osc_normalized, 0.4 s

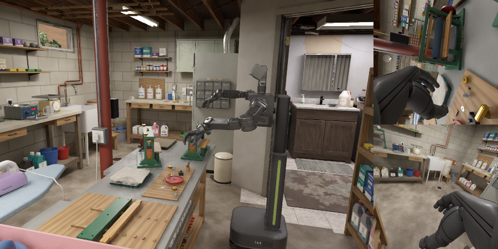R 575 -504 312, 36 30 -88, 74 -67 7, 64, tips 13 1 104, 18 77 106, 3 78 106, -10 78 102, -23 77 91. L 509 426 185, 21 53 -82, -98 14 -15, 37, tips 13 -14 104, 18 -65 106, 4 -64 105, -11 -65 102, -23 -67 92. Base. Camera 112 2060 667, 24 -95 -20, -97 -25 2

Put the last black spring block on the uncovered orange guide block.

[0.001, 0.002, 0.000, 0.000, 0.000, 0.000, -0.58, 0.000, 0.000, 0.000, 0.000, 0.000, 0.000, 0.000, 0.000, 0.000, 0.000, 0.000, 0.000, 0.000, 0.000, 0.000, 0.070, 0.430, -0.398, -0.158, 0.129, 0.471, 0.07, 0.000, 0.000, 0.000, 0.000, 0.000, 0.000, 0.000, 0.000, 0.000, 0.000, 0.000, 0.000, 0.000, 0.000, 0.000, 0.000, 0.000, 0.000]
